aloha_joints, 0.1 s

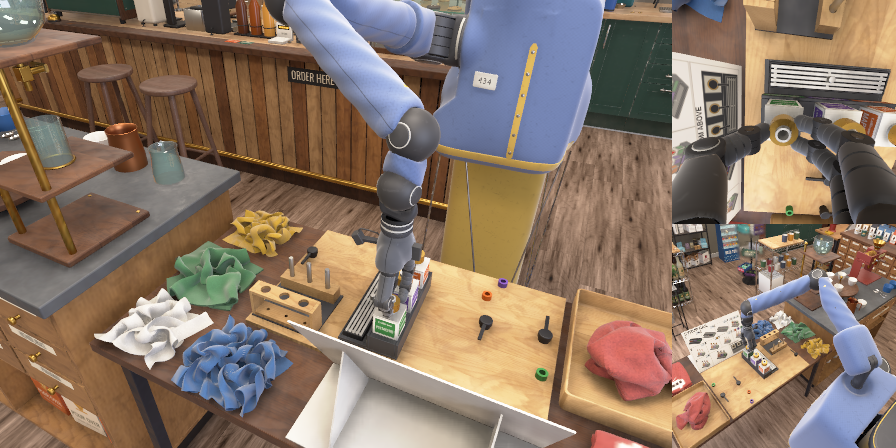R joints 111 19 -123 95 -63 19 -18, 806 -59 138, -2 0 -100, -100 -4 2, 26, tips 0 -28 176, 15 22 177, -15 20 177. Torso joints 643. Base. Camera 1486 165 803, -74 -38 -56, -45 89 -1
[1.943, 0.332, -2.139, 1.653, -1.107, 0.329, -0.313, 0.17, 0.000, -0.028, 0.176, 0.015, 0.022, 0.177, -0.015, 0.020, 0.177, 0.643, 0.000, 0.000, 0.000]

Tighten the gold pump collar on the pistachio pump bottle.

[1.903, 0.360, -2.075, 1.652, -1.158, 0.293, 0.120, 0.07, 0.000, -0.007, 0.168, 0.015, 0.007, 0.172, -0.015, 0.007, 0.173, 0.645, 0.000, 0.000, 0.000]
